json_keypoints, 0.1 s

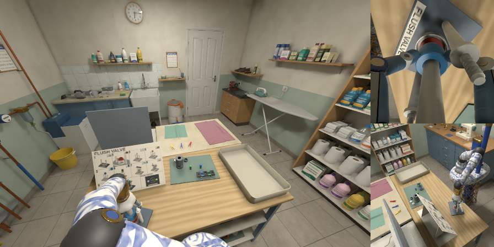R 405 322 903, 0 0 -100, 90 -43 0, 43, tips 0 -30 146, 24 14 146, -26 15 146. Base. Camera 27 128 1624, 83 -22 -51, -25 -97 0
{"arm": {"points": [405.0, 322.1, 1023.1, 376.8, 335.7, 903.1, 433.2, 308.6, 903.1], "thumb": [0.0, -29.6, 145.8], "index": [24.2, 14.3, 146.0], "middle": [-26.3, 14.9, 145.8]}, "base": [0.0, 0.0, 0.000]}

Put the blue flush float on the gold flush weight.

{"arm": {"points": [404.7, 321.9, 1022.9, 376.2, 336.1, 902.9, 433.7, 308.4, 903.0], "thumb": [0.0, -30.7, 145.9], "index": [25.6, 14.6, 146.3], "middle": [-27.3, 15.8, 145.9]}, "base": [0.0, 0.1, 0.000]}
